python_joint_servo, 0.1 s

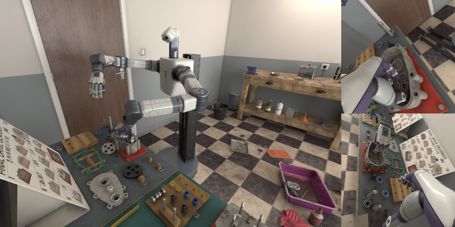R joints 98 5 -85 63 105 -63 -17, 600 131 1073, 0 0 -100, 27 96 0, 96, tips 15 -12 123, 21 106 124, 4 106 125, -13 107 122, -28 104 102. L joints 60 72 -60 80 112 -75 -69, 516 443 907, -2 6 -100, -34 94 6, 18, tips 15 -24 125, 15 -71 126, 6 -43 73, -10 -40 66, -21 -39 59. Torso joints 669. Base. Camera 621 1167 1379, -39 -82 -41, -91 42 1
right.servo_j([1.707, 0.086, -1.479, 1.104, 1.828, -1.101, -0.297])
right.gripper.move(0.096)
right.move_thumb(0.015, -0.012, 0.123)
right.move_index(0.021, 0.106, 0.124)
right.move_middle(0.004, 0.106, 0.125)
right.move_ring(-0.013, 0.107, 0.122)
right.move_little(-0.028, 0.104, 0.102)
left.servo_j([1.041, 1.263, -1.055, 1.391, 1.962, -1.315, -1.207])
left.gripper.move(0.018)
left.move_thumb(0.015, -0.024, 0.125)
left.move_index(0.015, -0.071, 0.126)
left.move_middle(0.006, -0.043, 0.073)
left.move_ring(-0.010, -0.040, 0.066)
left.move_little(-0.021, -0.039, 0.059)
torso.move(0.669)
base.move(0.000, 0.000, 0.000)

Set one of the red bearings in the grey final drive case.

left.servo_j([1.053, 1.263, -1.070, 1.392, 1.967, -1.314, -1.209])
left.gripper.move(0.015)
left.move_thumb(0.015, -0.030, 0.125)
left.move_index(0.016, -0.064, 0.126)
left.move_middle(0.006, -0.043, 0.074)
left.move_ring(-0.010, -0.041, 0.066)
left.move_little(-0.021, -0.039, 0.060)
